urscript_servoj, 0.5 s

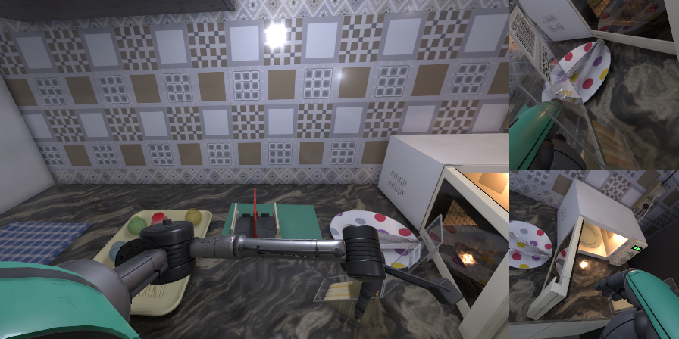R joints -2 132 36 115 113 -65 48, 428 -204 396, 0 0 -100, 100 0 0, 96, tips 15 -12 123, 21 106 124, 4 106 125, -13 107 122, -28 104 102. L joints 60 33 -69 113 31 -87 68, 476 36 73, -1 -1 -100, -100 4 1, 90, tips 15 5 124, 24 -99 126, 6 -99 125, -10 -40 66, -21 -39 60. Torso joints 317. Base. Head 34 23. Camera 102 52 516, 74 52 -43, 56 -83 -3
servoj([-0.0315, 2.3051, 0.6276, 2.0152, 1.9715, -1.1423, 0.8359]) # right
rq_move(0) # right
set_thumb([0.015, -0.012, 0.123]) # right
set_index([0.021, 0.106, 0.124]) # right
set_middle([0.004, 0.106, 0.125]) # right
set_ring([-0.013, 0.107, 0.122]) # right
set_little([-0.028, 0.104, 0.102]) # right
servoj([1.0501, 0.5772, -1.2057, 1.9704, 0.5472, -1.5260, 1.1807]) # left
rq_move(17) # left
set_thumb([0.015, 0.005, 0.124]) # left
set_index([0.024, -0.099, 0.126]) # left
set_middle([0.006, -0.099, 0.125]) # left
set_ring([-0.010, -0.040, 0.066]) # left
set_little([-0.021, -0.039, 0.060]) # left
set_torso([0.317])
set_base([0.000, 0.000, 0.0000])
set_head([0.5988, 0.3980])

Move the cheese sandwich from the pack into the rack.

servoj([1.0491, 0.5776, -1.2061, 1.9697, 0.5455, -1.5247, 1.1814]) # left
rq_move(46) # left
set_thumb([0.015, -0.001, 0.124]) # left
set_index([0.024, -0.094, 0.126]) # left
set_middle([0.006, -0.093, 0.125]) # left
set_ring([-0.011, -0.040, 0.066]) # left
set_little([-0.021, -0.040, 0.060]) # left
